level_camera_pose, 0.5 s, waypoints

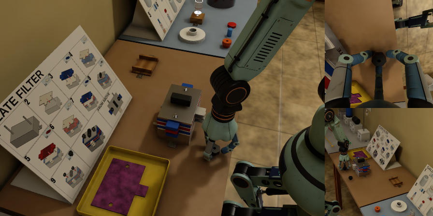R 156 685 493, 0 100 0, 43 0 -90, 39, tips 0 -27 147, 24 14 146, -24 14 147. Camera 707, 0 72 69, 100 0 0
R539671373500600500543500410039t500500500i500500500m500500500

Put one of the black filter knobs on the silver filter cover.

R539671373500600500543500410016t500511497i488493496m512493495
